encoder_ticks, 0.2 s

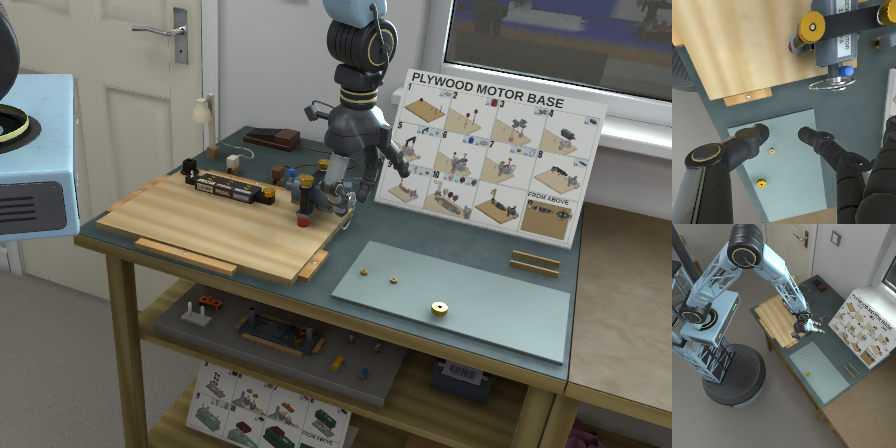R joints -9 37 8 120 -9 19 -11, 612 156 121, 6 5 -100, 83 56 8, 37, tips 0 -32 176, 30 125 157, 0 29 178, -30 125 157. Torso joints 599. Base. Camera 206 -774 615, 33 81 -48, 94 -33 8
1950,2470,2134,3416,1947,2261,1922,37,0,-32,176,30,125,157,0,29,178,-30,125,157,599,0,0,2048

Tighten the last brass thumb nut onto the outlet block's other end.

2007,2492,2135,3392,1935,2276,1880,37,0,-31,176,30,124,157,0,29,177,-30,124,157,599,0,0,2048
